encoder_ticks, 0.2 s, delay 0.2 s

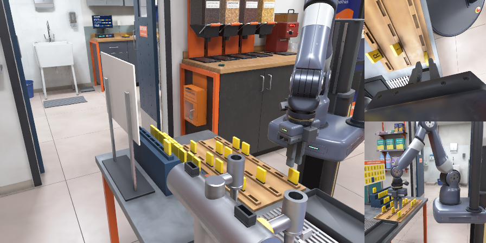R joints -20 30 109 -1 41 -55, 393 117 889, 0 -1 -100, -97 26 0, 20. Torso joints 501. Base. Camera 1112 414 1281, -65 -68 -35, -72 69 -1
1824,2390,3290,2038,2513,1425,20,501,0,0,2048

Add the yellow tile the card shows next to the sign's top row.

1817,2398,3293,2045,2507,1427,20,501,0,0,2048
